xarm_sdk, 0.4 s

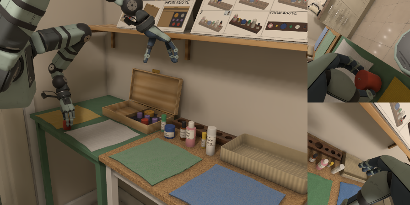R 555 -108 1177, 0 0 -100, 100 0 0, 81, tips 13 -10 103, 18 89 104, 3 90 105, -11 90 102. L 220 283 824, 1 0 -100, -33 95 0, 40, tips 13 -13 105, 20 -66 105, 5 -65 105, -8 -33 55. Base. Camera 280 -1015 1339, 26 91 -32, 96 -27 1
right.set_servo_cartesian([555.3, -107.7, 1176.9, -179.9, 0.1, 90.0])
right.set_gripper_position(850)
right.move_thumb(12.5, -10.3, 103.3)
right.move_index(17.8, 89.0, 104.3)
right.move_middle(3.3, 89.6, 105.3)
right.move_ring(-10.6, 89.9, 102.2)
left.set_servo_cartesian([219.9, 282.7, 823.7, -179.8, 0.5, -161.0])
left.set_gripper_position(422)
left.move_thumb(12.8, -12.7, 104.6)
left.move_index(19.8, -65.6, 105.3)
left.move_middle(5.1, -65.2, 105.3)
left.move_ring(-8.2, -33.3, 55.4)
base.move(0.0, 0.0, 0.0)

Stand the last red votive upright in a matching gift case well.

right.set_servo_cartesian([554.9, -107.9, 1177.1, -179.9, 0.0, 90.0])
left.set_servo_cartesian([220.0, 282.6, 823.7, -179.8, 0.5, -161.0])
left.set_gripper_position(285)
left.move_thumb(12.8, -16.9, 104.7)
left.move_index(19.8, -58.9, 105.3)
left.move_middle(5.1, -56.6, 105.3)
left.move_ring(-8.3, -33.1, 55.4)
